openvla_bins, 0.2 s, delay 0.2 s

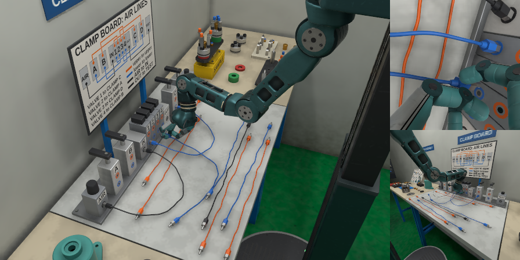R -104 35 1413, -55 68 49, -72 -68 13, 24, tips 0 29 106, 13 7 136, -14 8 135. Base. Camera 973, 0 -77 -64

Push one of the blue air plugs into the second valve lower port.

125 132 128 125 129 122 15 128 128 128 128 128 128 128 128 128 128 128 128
